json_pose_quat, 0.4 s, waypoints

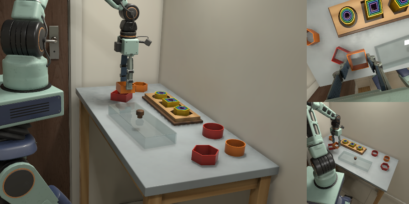R 494 87 99, 0 0 -100, -35 -94 -1, 62. Base. Camera -462 -1088 522, 65 69 -31, 74 -67 6
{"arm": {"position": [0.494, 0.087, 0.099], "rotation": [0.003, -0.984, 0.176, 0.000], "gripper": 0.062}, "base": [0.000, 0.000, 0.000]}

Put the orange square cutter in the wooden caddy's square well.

{"arm": {"position": [0.593, -0.042, 0.112], "rotation": [0.003, -0.984, 0.176, -0.003], "gripper": 0.059}}
